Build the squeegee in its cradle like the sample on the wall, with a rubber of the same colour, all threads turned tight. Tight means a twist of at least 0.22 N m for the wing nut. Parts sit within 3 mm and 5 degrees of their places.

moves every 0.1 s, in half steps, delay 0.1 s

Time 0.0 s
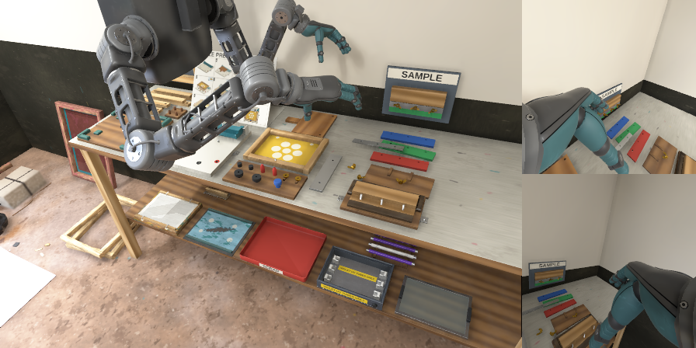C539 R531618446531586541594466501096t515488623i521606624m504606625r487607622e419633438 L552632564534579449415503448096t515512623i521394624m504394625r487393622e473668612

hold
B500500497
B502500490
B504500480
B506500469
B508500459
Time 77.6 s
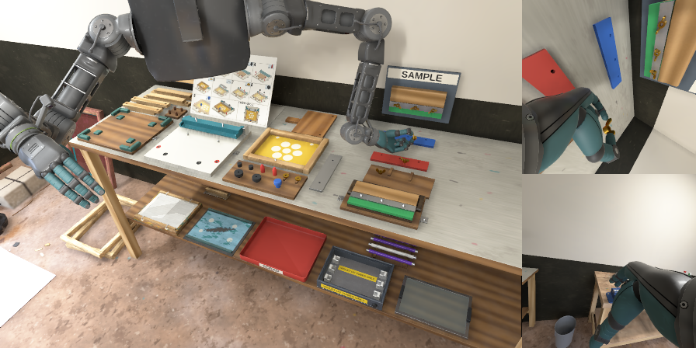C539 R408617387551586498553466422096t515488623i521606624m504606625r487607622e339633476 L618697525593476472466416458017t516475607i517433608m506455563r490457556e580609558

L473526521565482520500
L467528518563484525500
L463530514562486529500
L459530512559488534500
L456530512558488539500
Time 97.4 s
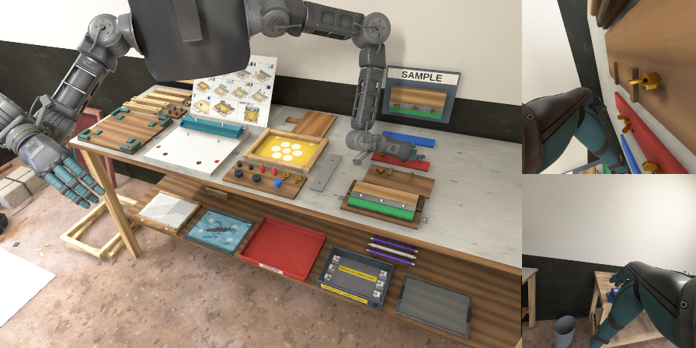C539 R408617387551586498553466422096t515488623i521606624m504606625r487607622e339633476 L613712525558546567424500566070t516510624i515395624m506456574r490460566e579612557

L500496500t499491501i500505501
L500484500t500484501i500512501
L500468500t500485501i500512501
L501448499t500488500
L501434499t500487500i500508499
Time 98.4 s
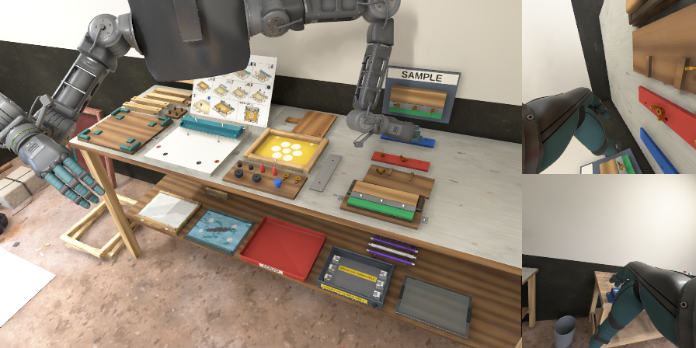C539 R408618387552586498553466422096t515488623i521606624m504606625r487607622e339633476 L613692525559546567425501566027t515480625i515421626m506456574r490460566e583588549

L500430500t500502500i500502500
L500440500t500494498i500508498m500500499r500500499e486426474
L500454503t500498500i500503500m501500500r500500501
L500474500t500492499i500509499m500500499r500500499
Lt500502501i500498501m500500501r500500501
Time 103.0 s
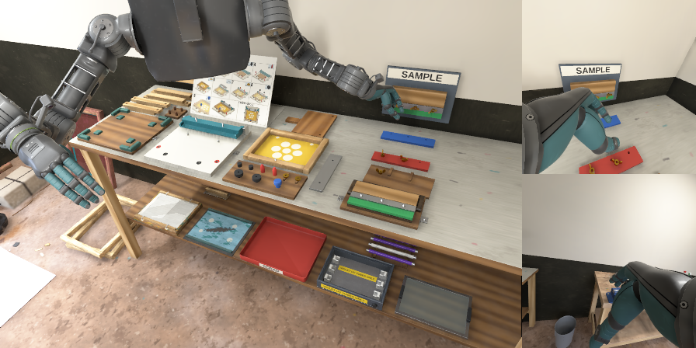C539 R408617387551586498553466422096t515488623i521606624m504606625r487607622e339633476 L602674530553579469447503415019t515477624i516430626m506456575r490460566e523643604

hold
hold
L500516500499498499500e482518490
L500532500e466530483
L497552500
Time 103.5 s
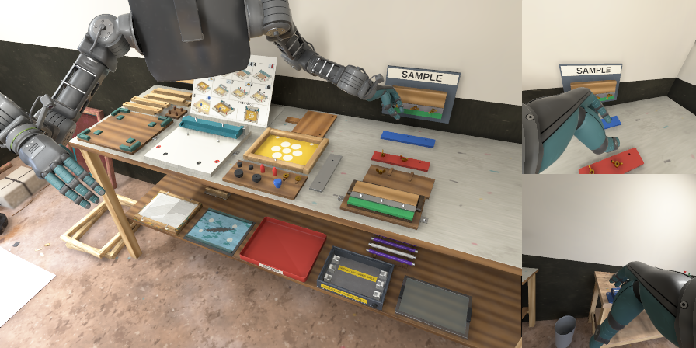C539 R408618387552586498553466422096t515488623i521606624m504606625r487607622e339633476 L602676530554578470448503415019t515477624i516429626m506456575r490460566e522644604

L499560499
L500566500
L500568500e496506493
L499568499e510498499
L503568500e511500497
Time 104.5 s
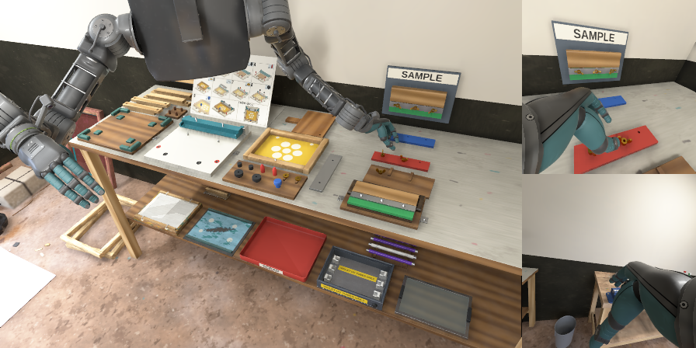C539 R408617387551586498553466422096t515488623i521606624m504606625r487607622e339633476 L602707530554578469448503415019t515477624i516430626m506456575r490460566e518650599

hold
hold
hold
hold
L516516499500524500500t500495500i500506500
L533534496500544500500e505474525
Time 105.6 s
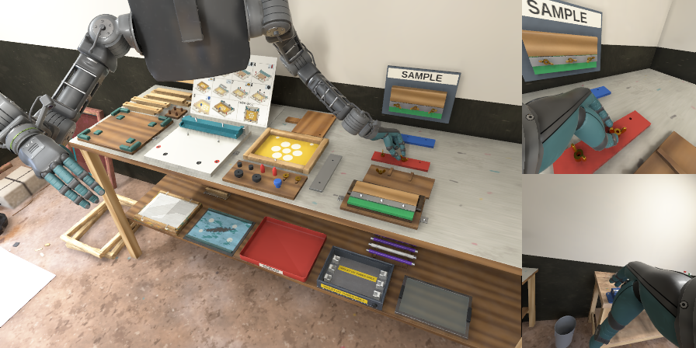C539 R408617387552586498553466422096t515488623i521606624m504606625r487607622e339633476 L608718528543579456427503432006t515469624i516440626m506456575r490460566e521648601

Lt500496500i501507499
Lt500496500i501506499
Lt500495500
Lt500495500i500502500
Lt500497499i500503499
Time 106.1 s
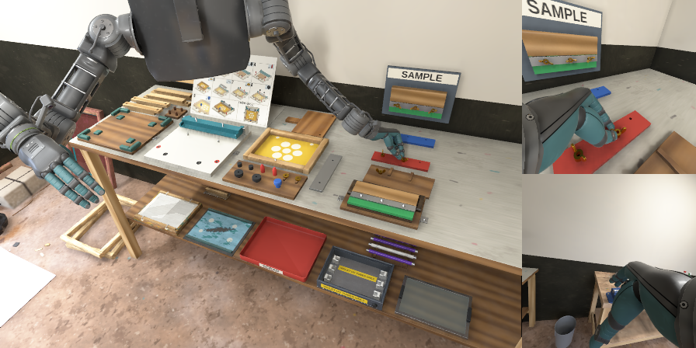C539 R408617387551586498553466422096t515488623i521606624m504606625r487607622e339633476 L608718528543579456427503432000t515464625i517448626m506456575r490460566e521648601

Lt501489496i502513495m500500498r500500498
Lt502482492i504521490m500500497r500500497
Lt502478491i504522489m500500497
Lm500500497r500500497
Lt503478491i504521490m500500497r500500497
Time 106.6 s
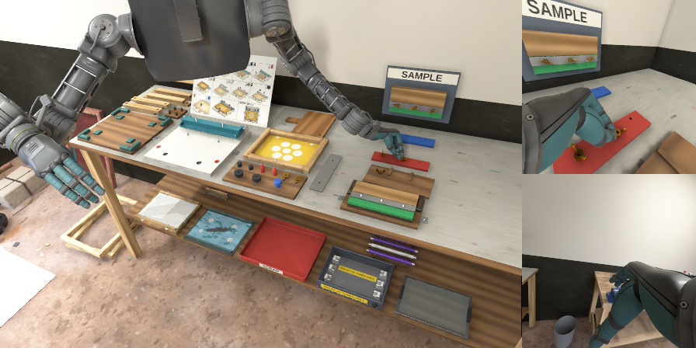C539 R408617387551586498553466422096t515488623i521606624m504606625r487607622e339633476 L608718528543579456427503432000t515462624i517450625m506456572r490460564e521648601

Lm500500497
Lm500500497r500500497
L500492497
L499476496m500500497r500499497
L492468474500498500500
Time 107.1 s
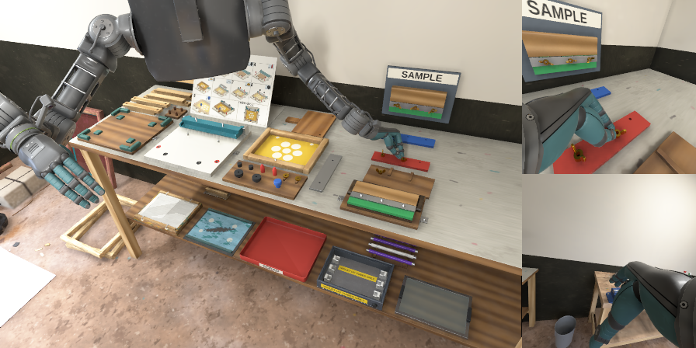C539 R408617387551586498553466422096t515488623i521606624m504606625r487607622e339633476 L608717528543579456427503432000t514462624i517450625m506456567r490460559e521647601

L481470440499490501500m500500497r500499498e504526468
L470478406497486500500e508548436
L465482391497482500500t504478491m500499498r500499498e506558418
L464486392500482500500e505560408
L465488394500482503500e505554400
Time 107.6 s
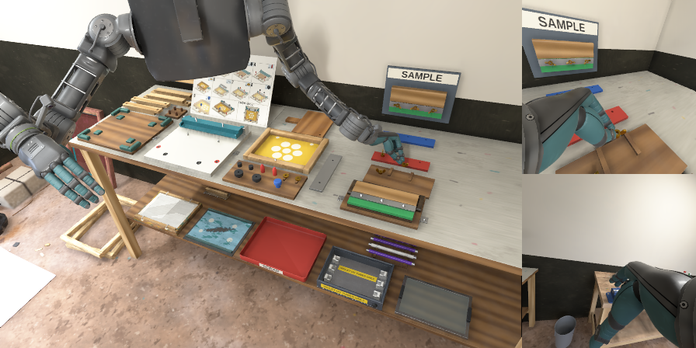C539 R408617387551586498553466422096t515488623i521606624m504606625r487607622e339633476 L602711509547579460434501425000t514462624i517450625m506456564r490458556e522655591

L465486394499484501500e504548395
L465486394499484501500e501540390
L463488394499482501500e499534385
L464488392499482501500
L465488394499482501500
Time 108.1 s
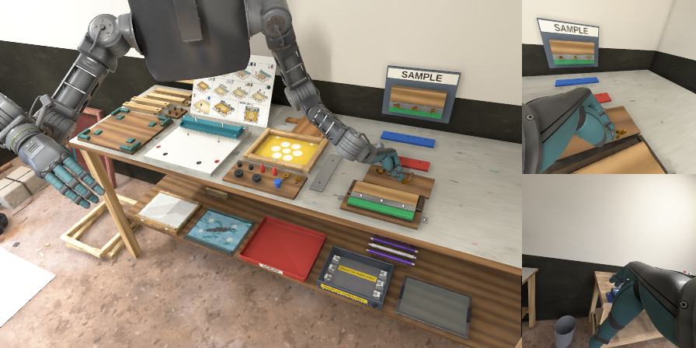C539 R408618387551586498553466422096t515488623i521606624m504606625r487607622e339633476 L594707483552579467446500416000t514462624i517450625m506455563r490458556e522666564

L465486394499484501500t505478491m500500499r500499500
L471494411500486500500
L481510443500492500500
L492518477500496500500
L497514494
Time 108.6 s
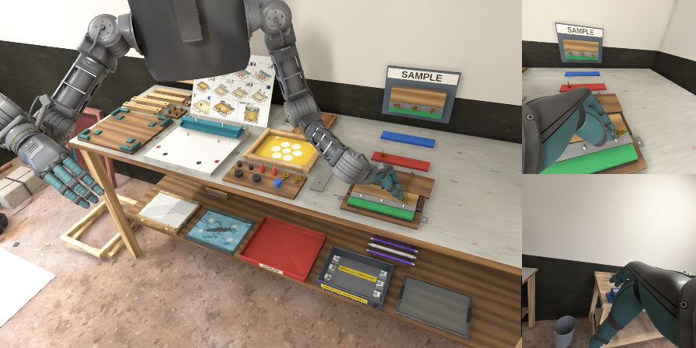C539 R408617387551586498553466422096t515488623i521606624m504606625r487607622e339633476 L587707462555579473456500410000t515462624i517450625m506455563r490457556e520669537

hold
hold
hold
hold
hold
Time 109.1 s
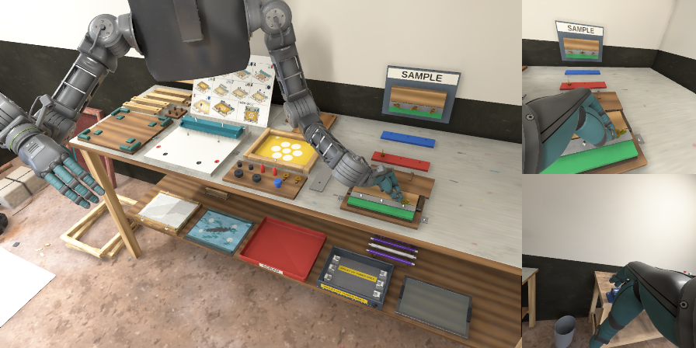C539 R408617387551586498553466422096t515488623i521606624m504606625r487607622e339633476 L587708461555579473456500410000t515462624i517450625m506455563r490457556e519668536

L504506504497500503500
L507510507493500504500
L507512507493500504500e506500511
L504510501
L504506501
L501502504
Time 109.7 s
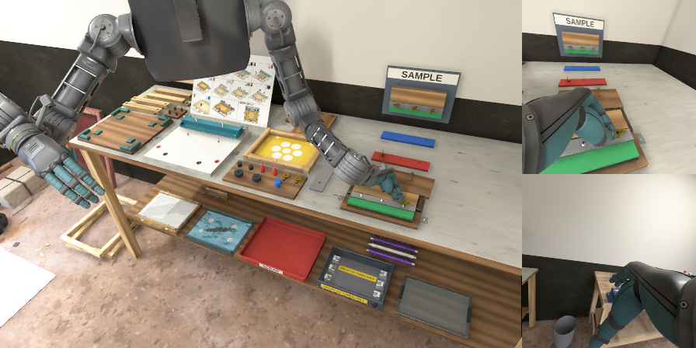C539 R408617387552586498553466422096t515488623i521606624m504606625r487607622e339633476 L588710462553579470456495410000t515462624i517450625m506455563r490457556e520669538

L499502504
L496502501
L496500496t506478491i504520490
L497500494
L500500494
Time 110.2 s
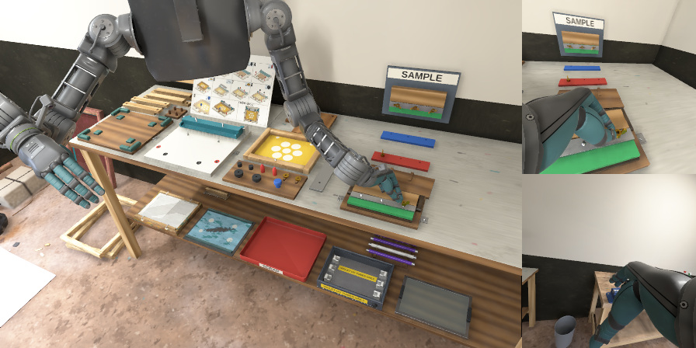C539 R408617387551586498553466422096t515488623i521606624m504606625r487607622e339633476 L587710462553579470456495410000t515462624i517450625m506455563r490457556e520669538

L504500496
L506500500
L507500504
L506500506
L503498509
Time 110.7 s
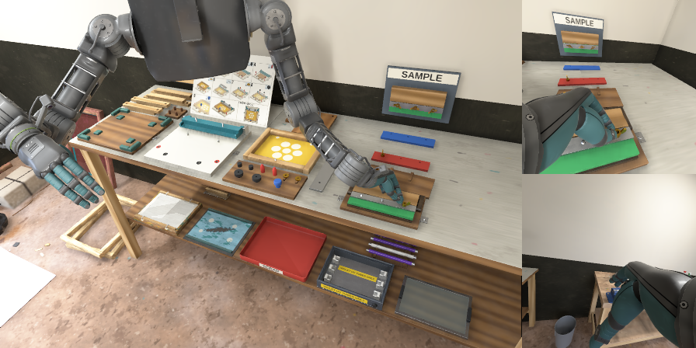C539 R408617387551586498553466422096t515488623i521606624m504606625r487607622e339633476 L588711462553579470456495410000t515463624i517451625m506455563r490457556e520669538

L499498507
L497500506
L500502503500506500500
L503502503500516500500
L507500504501530499500
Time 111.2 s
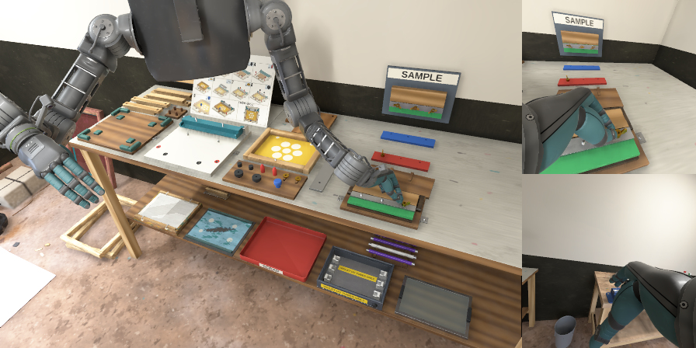C539 R408617387551586498553466422096t515488623i521606624m504606625r487607622e339633476 L588711462553579469455495411000t516463624i517451625m506455563r490457556e520669539

L510500507501540499500
L511500509500544500500e528492574
L510500507500542500500e531488571
L507500504500528500500
hold
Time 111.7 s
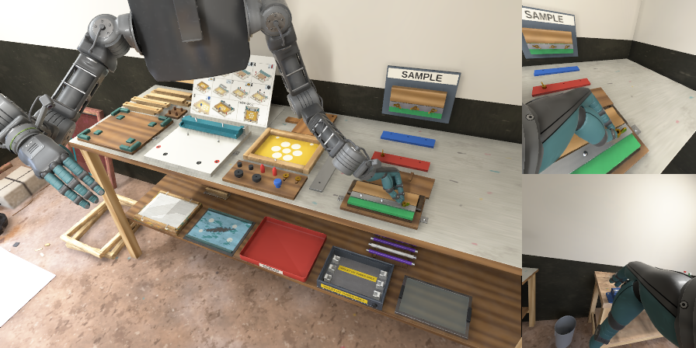C539 R408617387551586498553466422096t515488623i521606624m504606625r487607622e339633476 L589711463541579454430495429000t516463624i517451625m506455562r490457556e525667553

hold
L503496500499502499500
L504494501
L504492501
L503492500499500499500
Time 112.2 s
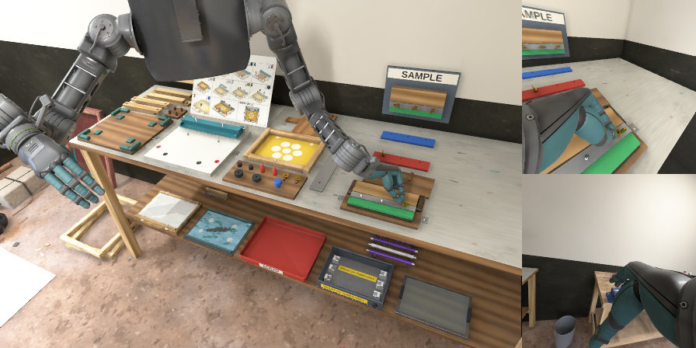C539 R408618387551586498553466422096t515488623i521606624m504606625r487607622e339633476 L589711463538579452425495434000t516463624i517451625m506455562r490457556e526667556

hold
hold
L501496499
hold
hold
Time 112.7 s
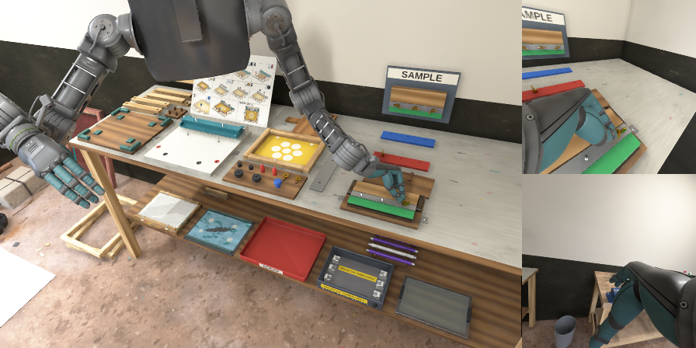C539 R408617387551586498553466422096t515488623i521606624m504606625r487607622e339633476 L589710463539578451425495434000t516463624i517451625m506455562r490457556e526667556

L501500499
hold
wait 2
Lt503479492i503517492
L503496500t501490497i501508497
Lt500501500i500499500
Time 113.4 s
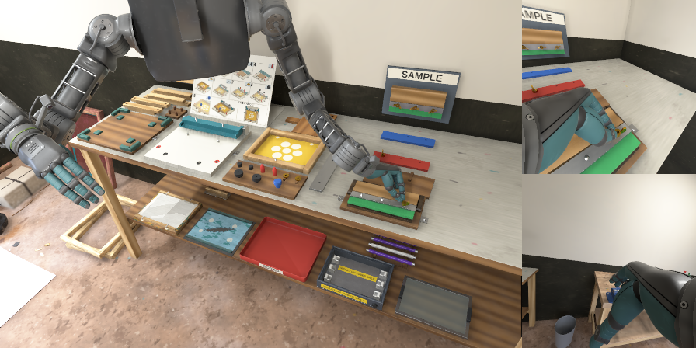C539 R408617387551586498553466422096t515488623i521606624m504606625r487607622e339633476 L589710463539578451425495434000t515463624i517450625m506455562r490457556e526667556

L503496500t500503500i499498500
L503496500t501504500i500496500
Lt501512500i498481501m500500502r500501503
Lt501523499i499479501m500501507r500503506
Lt500517499i499480500m500500506r500502507
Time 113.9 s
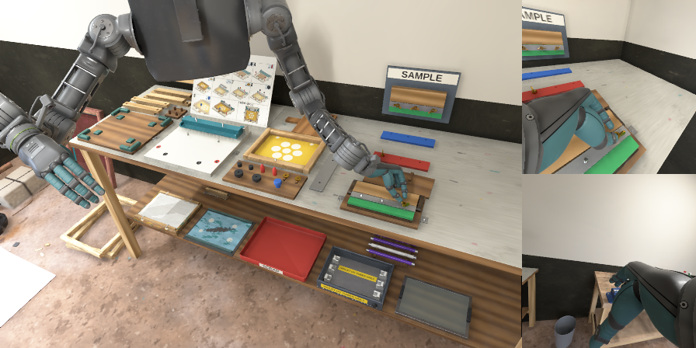C539 R408617387551586498553466422096t515488623i521606624m504606625r487607622e339633476 L590709463539578451425495434009t515472625i516440626m506455564r490458557e526667556

Lt500507500m500500503r500502506
Lm500500506r500500504
Li500498500r500500503
hold
hold
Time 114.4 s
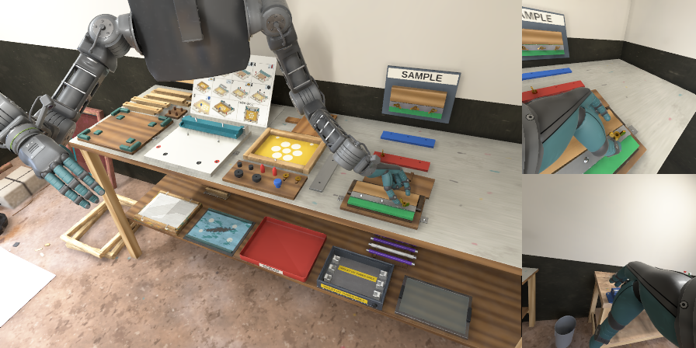C539 R408618387551586498553466422096t515488623i521606624m504606625r487607622e339633476 L590709463539578451425495434028t515483625i515425625m506456573r490460565e526667556

hold
L500498500
L500486497511510506500
L501474496525526512500
L504472490537538517500
L503486486542542520500
L499496482544544522500e560476475
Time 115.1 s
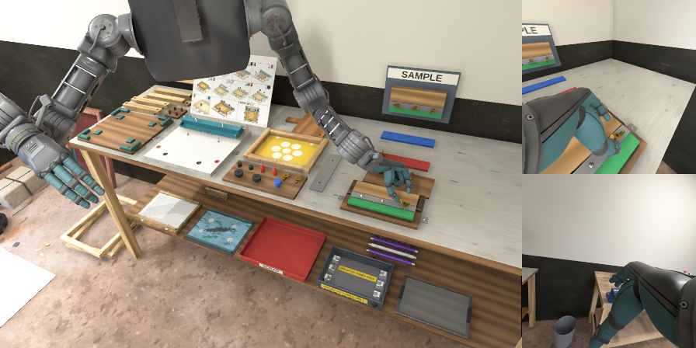C539 R408617387551586498553466422096t515488623i521606624m504606625r487607622e339633476 L589706463529585456419498442028t515483625i515424625m506456574r490460566e531665556

L497500480547546519500
L497498480548546515500
L497500477548544512500
L497500483535532507500
L499500493518516504500
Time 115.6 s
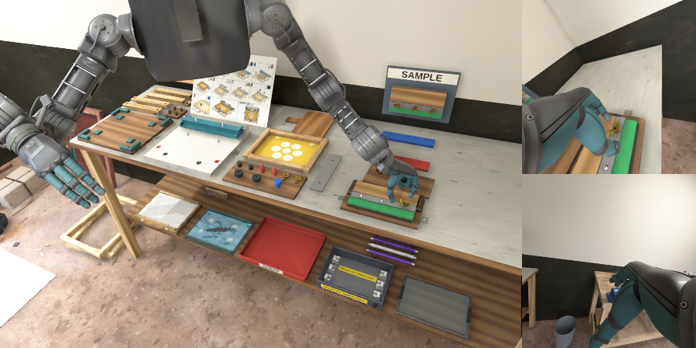C539 R408618387551586498553466422096t515488623i521606624m504606625r487607622e339633476 L588706459502600492402501481028t515483625i515424625m506456574r490460566e544659548

hold
hold
hold
L500518497
L500532494497498500500
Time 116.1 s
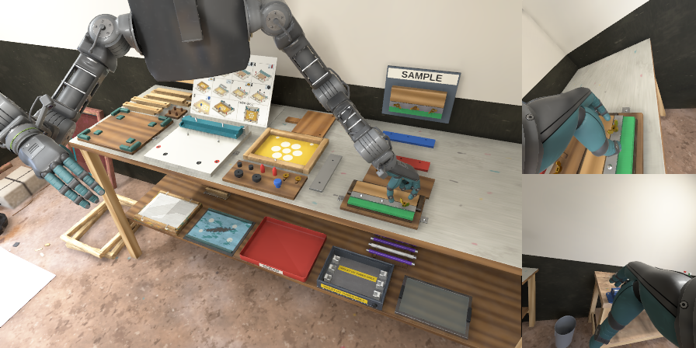C539 R408617387551586498553466422096t515488623i521606624m504606625r487607622e339633476 L588706458500600500401500488028t515483625i515424625m506456574r490460566e546658545

L492530486
L485512479
L473500479
L466496483i500502500
L470484490
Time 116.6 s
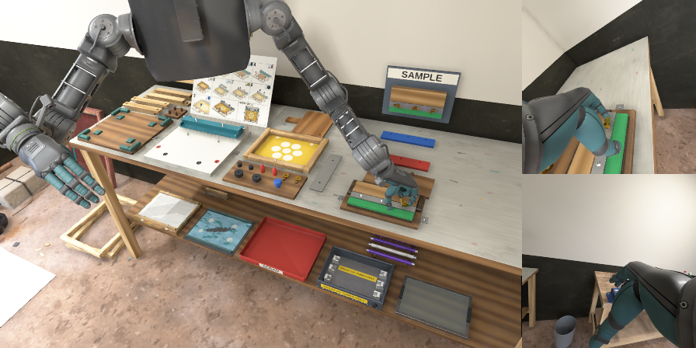C539 R408618387552586498553466422096t515488623i521606624m504606625r487607622e339633476 L585711455500600499401500486030t515483625i515421626m506456574r490460566e544659542

L484470501i500506500
L496472532i500507500e512494533
L500490557i500506499
L502516548i500501500
L511532520i500499500
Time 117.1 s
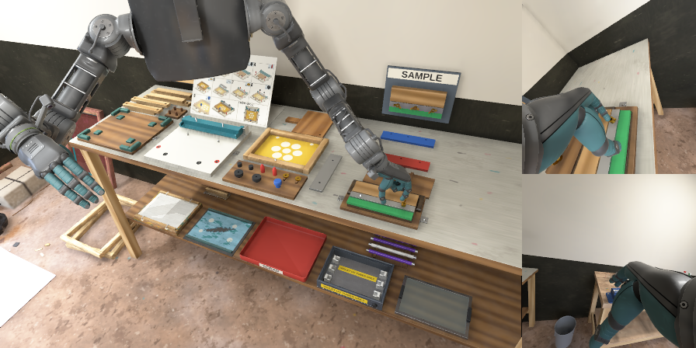C539 R408617387552586498553466422096t515488623i521606624m504606625r487607622e339633476 L582706459500600499401500487027t515483625i515426626m506456574r490460566e544659547

L524526499i500498500
L534512495
L530502487i500498500
L519500476i500496501
L500498466
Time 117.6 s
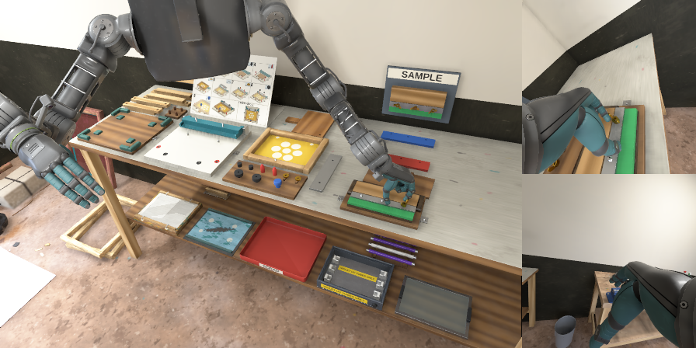C539 R408618388551586498553466422096t515488623i521606624m504606625r487607622e339633476 L587711461500600499401500487027t516483625i515426625m506456574r490460566e545659548

L485498465i500497500
L471500470
L463496477
L472482488500502500500i502504500
L486468503i502508500e510494507
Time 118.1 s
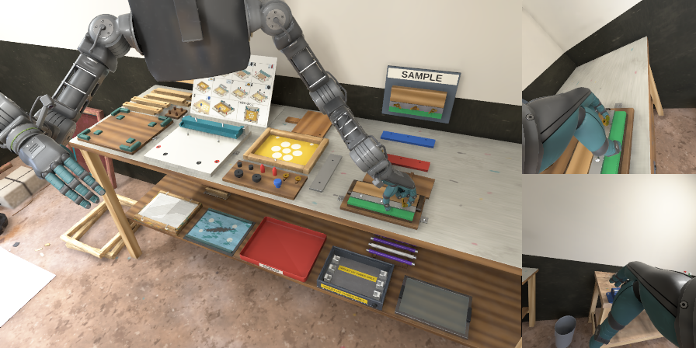C539 R408618387551586498553466422096t515488623i521606624m504606625r487607622e339633476 L584711454500600499401500486032t516483625i514417625m506456574r490460566e543660542

L494474531i501509500
L498494555
L501520547i500501500
L511530520
L524524499i499499500
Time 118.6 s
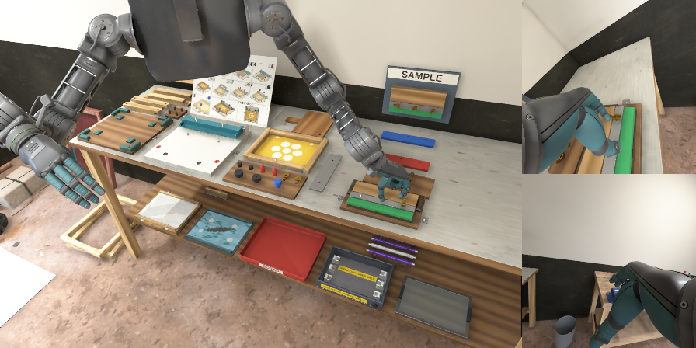C539 R408618388552586498553466422096t515488623i521606624m504606625r487607622e339633476 L582708462500600499401500487027t515483625i516425626m506456574r490460566e544659549

L533512496i499499500
L530504487
L519500476i500495500
L502498465i500496500
L486498466
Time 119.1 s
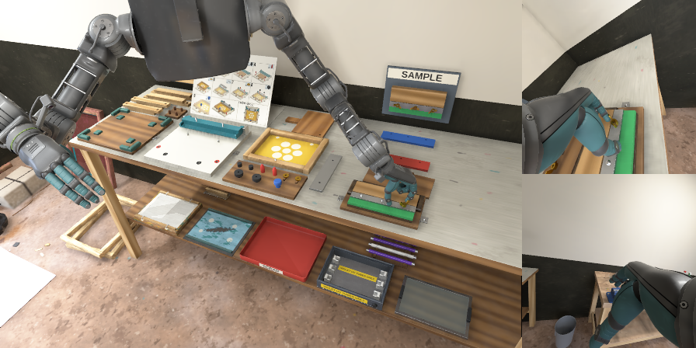C539 R408618388551586498553466422096t515488623i521606624m504606625r487607622e339633476 L587711460500600499401500487027t516483625i515425625m506456574r490460566e545659547

L472500472i501498500
L465496479
L470482487i502504500
L484468501i502507500e508496506
L494474531i501509500e512494533
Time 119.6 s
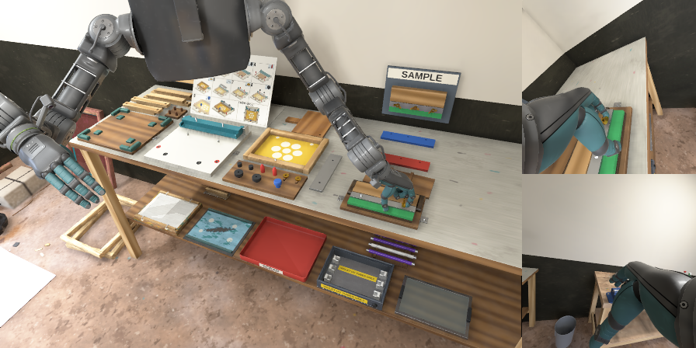C539 R408618387551586498553466422096t515488623i521606624m504606625r487607622e339633476 L582710454500600499401500487031t516483625i515417625m506456574r490460566e543660542

L498494555
L502520548i499501500
L511532520
L524524499
L531510495
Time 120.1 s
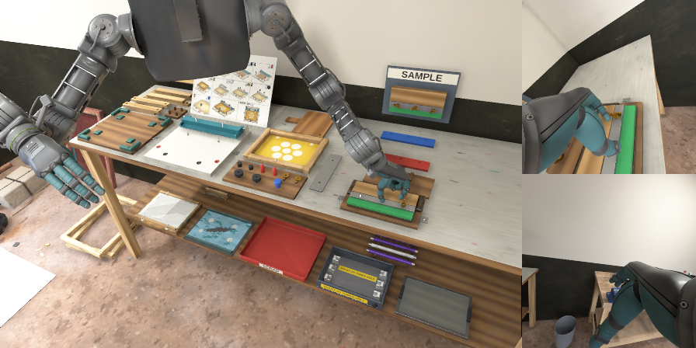C539 R408618387551586498553466422096t515488623i521606624m504606625r487607622e339633476 L582710462500600499401500487028t516483625i515425625m506456574r490460566e544659550

L530502487i500497500
L519500476
L502498465i500496501
L486500463
L472500472i501499500
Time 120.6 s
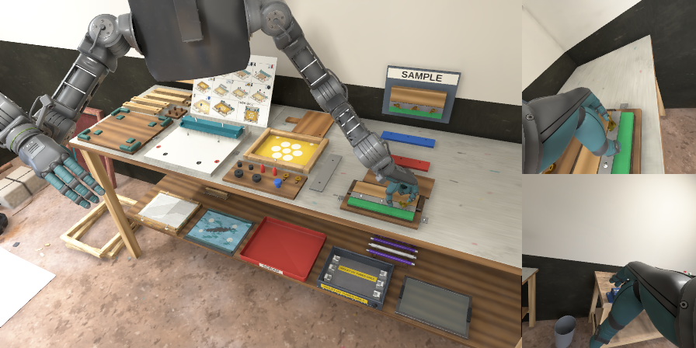C539 R408618387551586498553466422096t515488623i521606624m504606625r487607622e339633476 L587711458500600499401500487028t516483625i514423625m506456574r490460566e545659545

L463498480
L470484490i502504500
L486468497i501507500e507496501
L497472503i501508500e511494503
L500488503i500506499
